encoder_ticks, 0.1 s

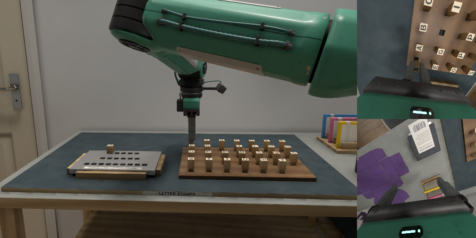R joints 106 8 -87 81 -75 97 -105, 575 64 246, 0 0 -100, 0 100 0, 110. L joints -26 105 10 89 104 -73 106, 497 647 72, 1 -1 -100, -97 -24 -1, 16. Torso joints 576. Base. Camera -357 418 320, 93 30 -22, 30 -95 -1
3253,2140,1053,2973,1193,3151,848,110,1756,3238,2156,3061,3234,1218,3248,16,576,0,0,2048

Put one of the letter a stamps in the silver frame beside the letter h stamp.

3253,2139,1053,2972,1193,3151,848,110,1867,3205,2119,3044,3210,1139,3218,0,576,0,0,2048
